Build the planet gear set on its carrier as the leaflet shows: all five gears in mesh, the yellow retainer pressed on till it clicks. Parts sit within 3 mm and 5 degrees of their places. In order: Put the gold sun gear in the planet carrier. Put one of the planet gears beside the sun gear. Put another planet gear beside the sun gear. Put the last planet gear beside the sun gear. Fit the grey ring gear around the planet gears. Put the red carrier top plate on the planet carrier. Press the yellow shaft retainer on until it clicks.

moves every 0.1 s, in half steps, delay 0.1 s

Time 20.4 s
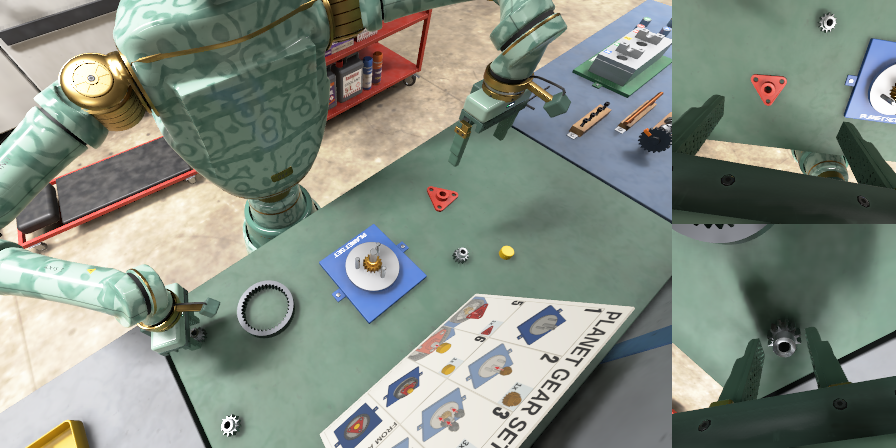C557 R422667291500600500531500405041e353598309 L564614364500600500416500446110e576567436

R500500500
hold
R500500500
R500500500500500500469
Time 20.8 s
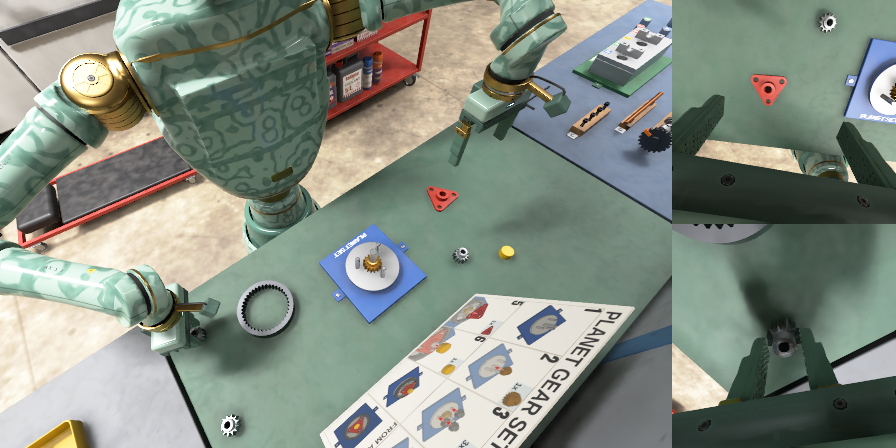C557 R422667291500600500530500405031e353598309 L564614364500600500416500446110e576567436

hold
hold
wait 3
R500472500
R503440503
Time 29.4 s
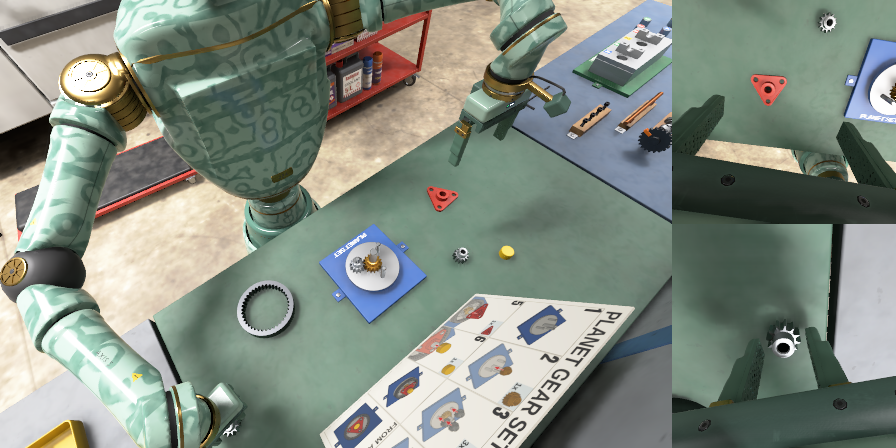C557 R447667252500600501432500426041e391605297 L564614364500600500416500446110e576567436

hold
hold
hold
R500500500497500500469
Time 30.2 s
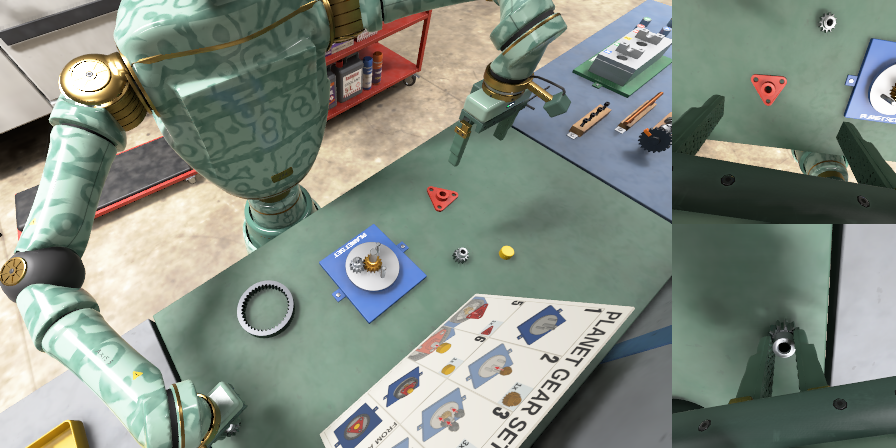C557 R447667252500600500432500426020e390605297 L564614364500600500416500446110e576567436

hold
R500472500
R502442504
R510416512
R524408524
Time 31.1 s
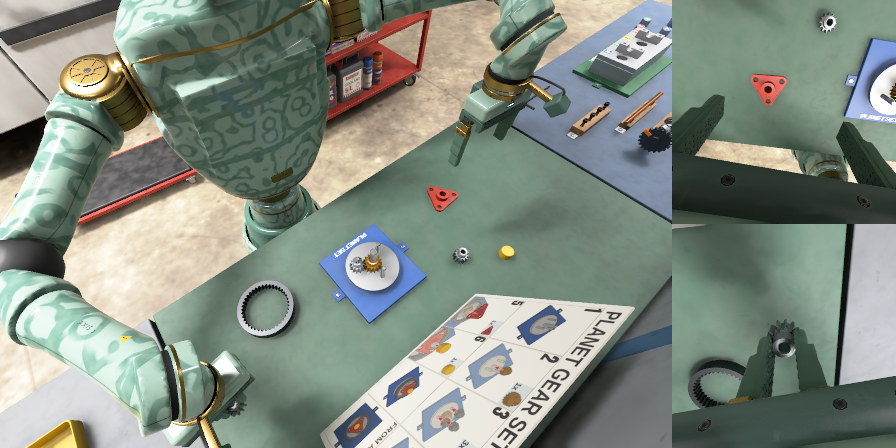C557 R458645262500600499432500427020e394595294 L564614364500600500416500446110e576567436

R581490577501502499500e555512502
R580494578501502499500
R579496577500502500500
R580494576500502500500e567494507
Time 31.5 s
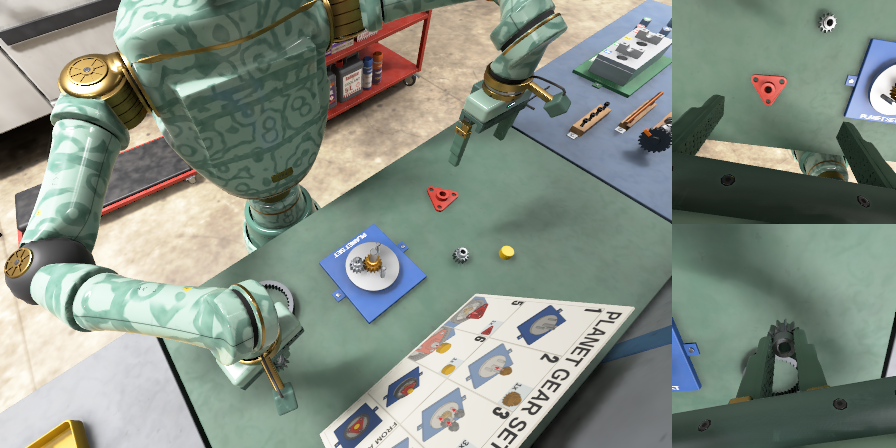C557 R473644277500600500431500428020e403596294 L564614364500600500416500446110e576567436

R581494577500502500500e571492511
R579494577
R579494577501502499500
R580494576e578490525
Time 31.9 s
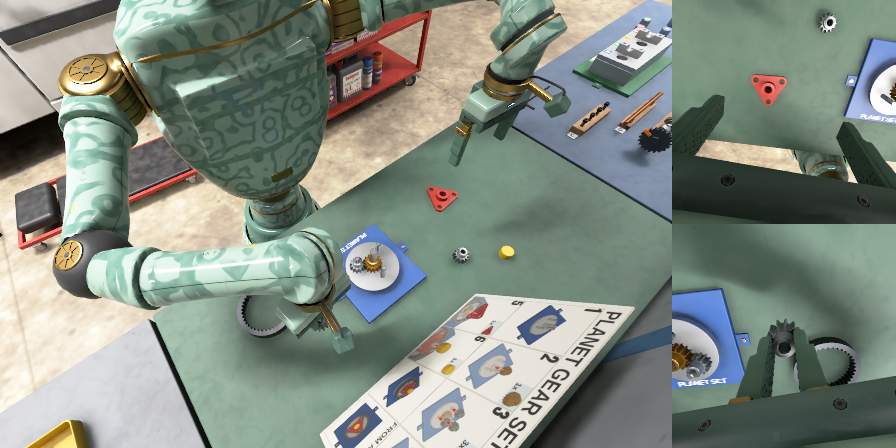C557 R492643295499600500429499429020e423596298 L564614364500600500416500446110e576567436

R580494576500502500500e581486530
R577494576500502500500
R574494573
R568494565499502499500
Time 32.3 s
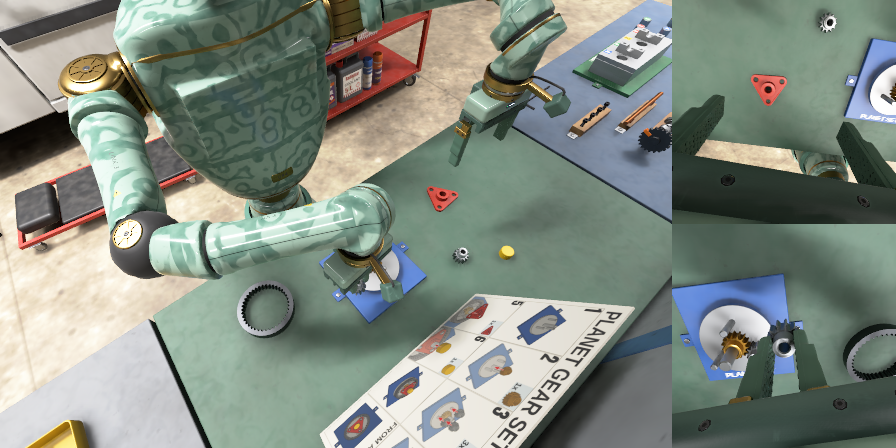C557 R507642309499600500428500430020e436594304 L564615364500600500416500446110e576567435

R552496550
R534496534
R515498516
R503498506
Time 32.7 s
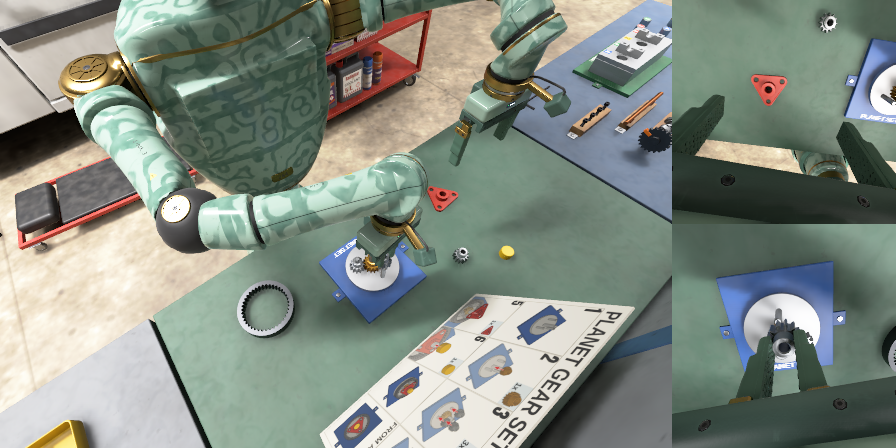C557 R519641320499600500428499431020e448592312 L564615364500600500416500446110e576567435

R499498501501500499500
hold
R500502500
R500518500
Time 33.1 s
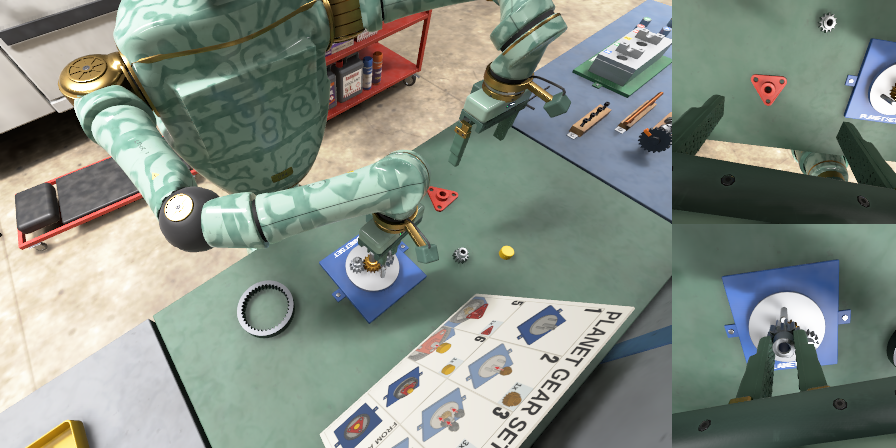C557 R520641321500600500428500431020e448593312 L564614364500600500416500446110e576567436

R500534500e499510501
R500536500
R500530500
R499526501
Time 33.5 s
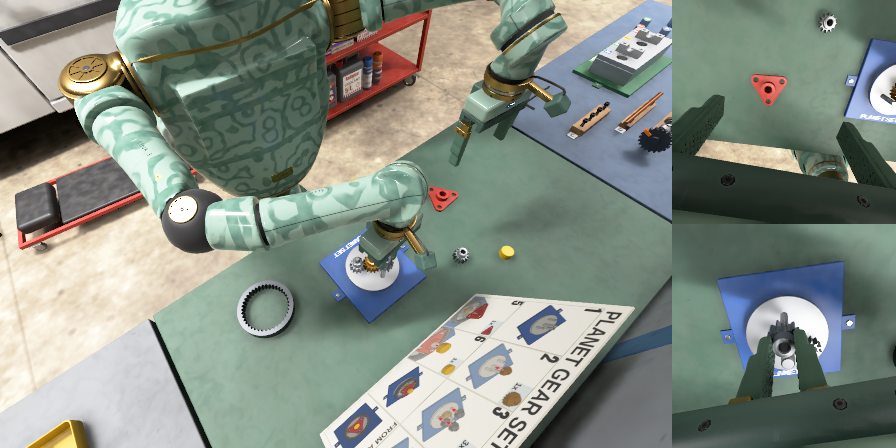C557 R520647321500600500428500431020e448595312 L564614364500600500416500446110e576567436

R499524501
R499522501
R499524501
R500524500
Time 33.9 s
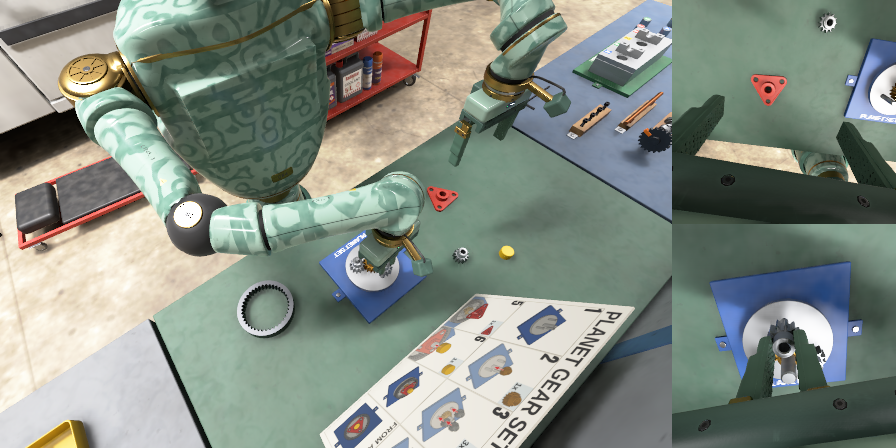C557 R520654321500600500428500431020e448599313 L564615364500600500416500446110e576567436

R500524500
R499522501
R499520501
R500512500
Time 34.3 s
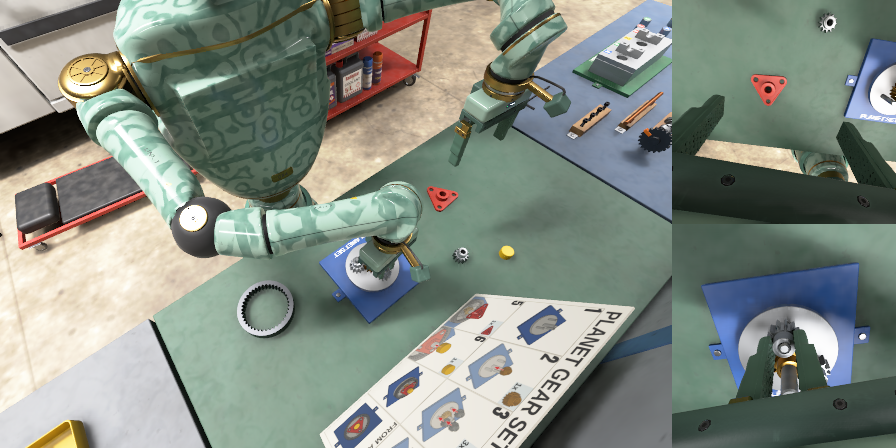C557 R520659321500600500428500431020e448602314 L564614364500600500416500446110e576567436

R500504500500500500510
R499500501500500500507
hold
R499498499
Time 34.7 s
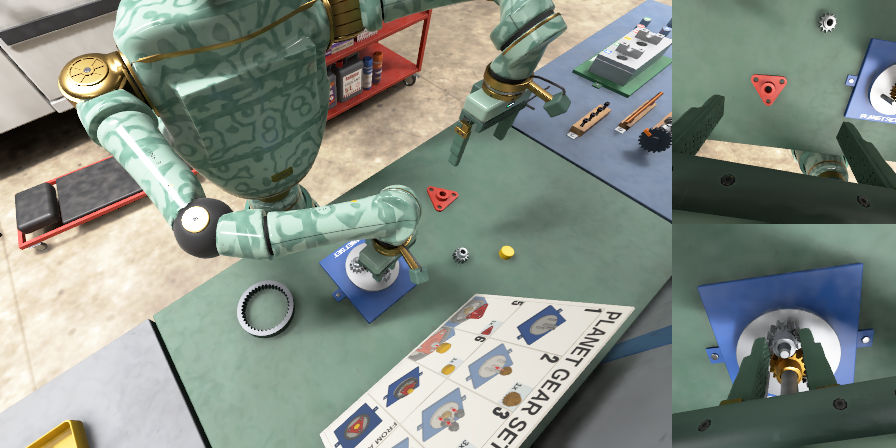C557 R520660321500600500428500431027e448602314 L564614364500600500416500446110e576567436

hold
hold
hold
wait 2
R499470501 L501518487500504500460
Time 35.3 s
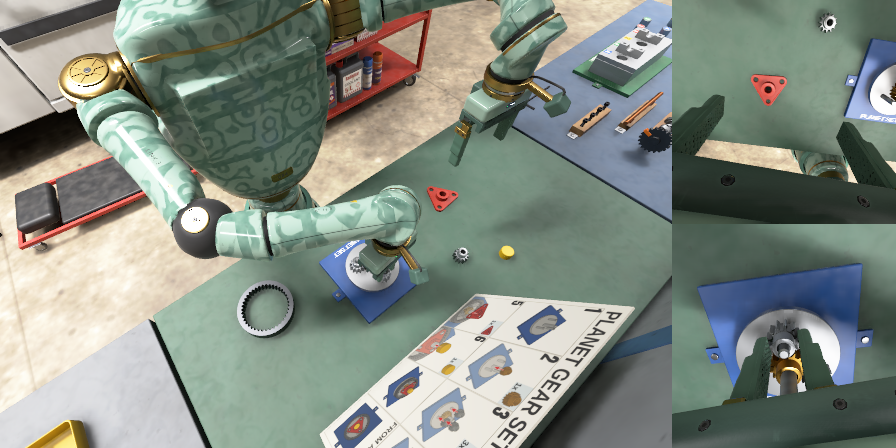C557 R520660321500600500428500431027e448602314 L564614364500600500416500446110e576567436

R497438503 L502538472500510500460
R483414506 L499558456500520500460
R464404513 L501570449500528500461
R441408520 L500576443500532500500
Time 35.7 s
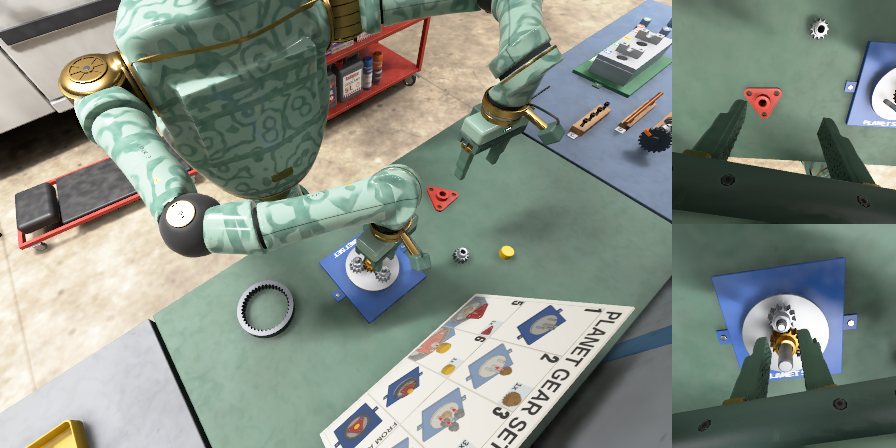C557 R516644322501600500428500431027e445593309 L564626356500600500409500458042e577572427

R425420529e450466463 L502578442499534499500
R414430532e442476463 L502578442499534499500
R408438535 L502578445499534499500
R405442535500498503500 L502572448499532499500
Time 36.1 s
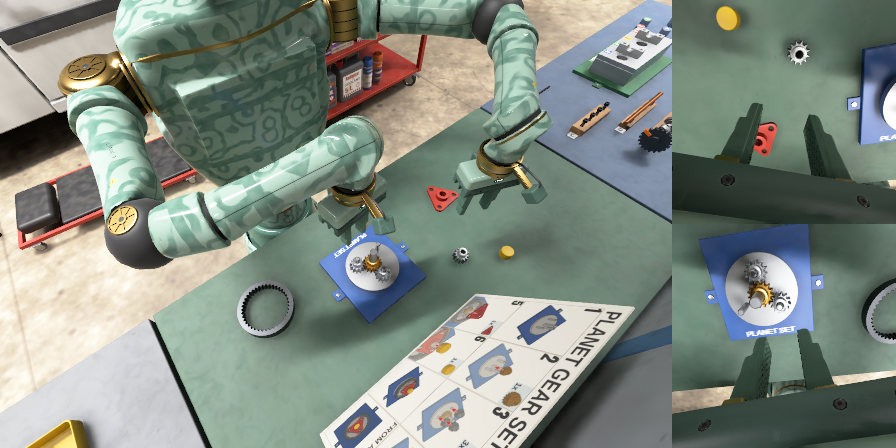C557 R499628329501600500428501431027e433586301 L565643343500600501402500482041e575582415

R405442535 L502562453499526499500
R404442537 L500546465499516499500
R404442537 L500532476499508499500
R404442537 L501516487
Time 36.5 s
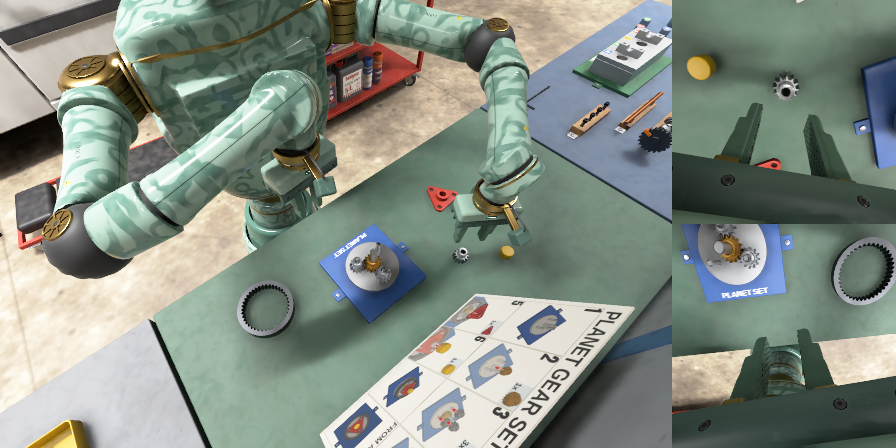C557 R482617335501600499428500430027e424582297 L565653336500600501400500495041e572588408

R405442535
R405442535e461480492
R405442535e462472495
R410446534e462464498
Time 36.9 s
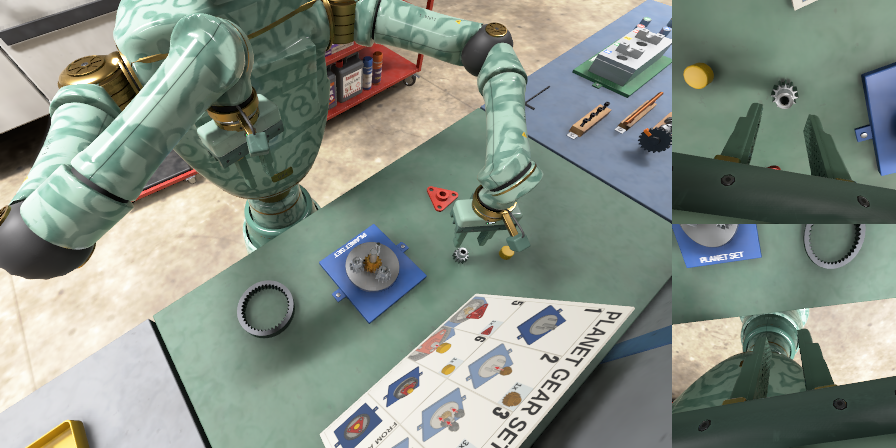C557 R459603343501600499428500430027e412575295 L565654334500600500400500495041e571590406

R418450531e460460499
R436462526e465464500
R456474519
R478486510
